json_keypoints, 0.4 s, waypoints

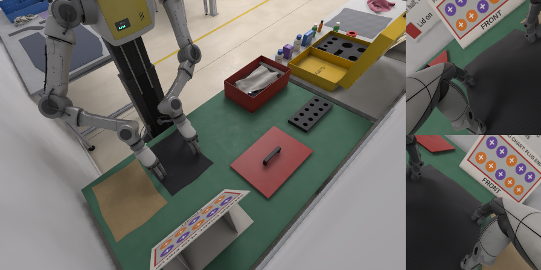R 590 -308 845, 0 0 -100, 100 -3 0, 85, tips 10 0 134, 26 101 135, 7 101 135, -11 44 72. L 597 -110 841, 0 0 -100, -100 3 0, 85, tips 10 -1 134, 25 -102 135, 7 -102 135, -11 -44 71. Base. Camera 1172 -386 1727, -52 33 -79, 65 75 -11
{"right": {"points": [590.0, -308.6, 965.0, 537.8, -306.8, 844.9, 642.6, -310.1, 845.1], "thumb": [10.4, 0.3, 133.8], "index": [25.5, 101.4, 135.4], "middle": [6.5, 101.2, 135.4], "ring": [-10.9, 43.6, 71.5]}, "left": {"points": [597.4, -110.5, 960.9, 544.7, -108.4, 841.1, 649.3, -111.8, 840.8], "thumb": [10.4, -0.7, 134.2], "index": [25.4, -101.5, 135.3], "middle": [6.7, -101.6, 135.3], "ring": [-10.8, -43.6, 71.2]}, "base": [0.0, 0.0, 0.000]}

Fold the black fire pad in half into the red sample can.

{"right": {"points": [590.3, -307.9, 956.3, 538.4, -306.2, 836.2, 642.7, -309.4, 836.4], "thumb": [10.5, 0.9, 134.0], "index": [25.5, 101.3, 135.4], "middle": [6.5, 101.4, 135.4], "ring": [-10.9, 43.6, 71.6]}, "left": {"points": [597.7, -110.9, 953.6, 545.1, -108.8, 833.7, 649.7, -112.2, 833.5], "thumb": [10.2, -0.8, 134.2], "index": [25.4, -101.4, 135.2], "middle": [6.7, -101.5, 135.3], "ring": [-10.8, -43.6, 71.3]}, "base": [0.0, -0.1, 0.000]}
